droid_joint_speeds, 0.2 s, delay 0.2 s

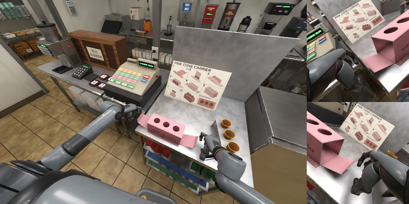R joints 1 65 -52 128 -10 -49 86, 443 -170 922, 15 16 -98, 99 0 15, 23, tips 17 19 108, 26 73 109, 6 43 75, -13 40 67. L joints -5 44 -13 112 51 -48 0, 528 266 922, 8 -21 -97, -91 37 -16, 23, tips 17 -19 107, 26 -74 109, 6 -44 75, -13 -41 66. Torso joints 774. Base. Camera 128 23 1530, 67 20 -72, 28 -96 0

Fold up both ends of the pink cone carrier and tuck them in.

[-0.57, -0.47, 0.23, -0.33, -1.46, 0.31, 0.56, 0.76, 0.000, 0.000, 0.000, 0.000, 0.000, 0.000, 0.000, 0.000, 0.000, 0.000, 0.000, 0.000, -0.40, -0.24, 0.13, 0.08, 0.05, 0.78, -0.33, 0.76, 0.000, 0.000, 0.000, 0.000, 0.000, 0.000, 0.000, 0.000, 0.000, 0.000, 0.000, 0.000, -0.001, 0.000, 0.000, 0.00]
